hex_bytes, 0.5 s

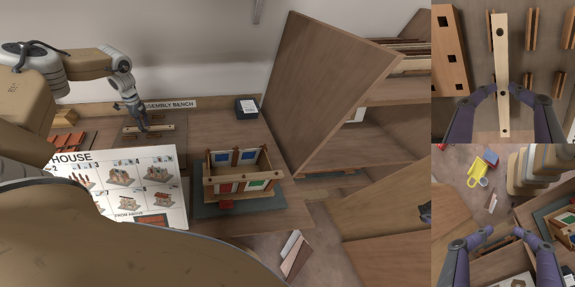R 383 262 47, 0 100 -1, -90 0 43, 34, tips 0 -25 146, 0 25 147. L -337 487 508, 0 100 1, -10 -1 99, 15, tips 0 16 145, 0 -16 146. Base. Head 25 50. Camera 550, 0 77 64, 100 0 0

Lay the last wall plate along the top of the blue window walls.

7FF7F8803800800800BA48008008008008008002B2572772800800800FEC800800800800800800800800800800800
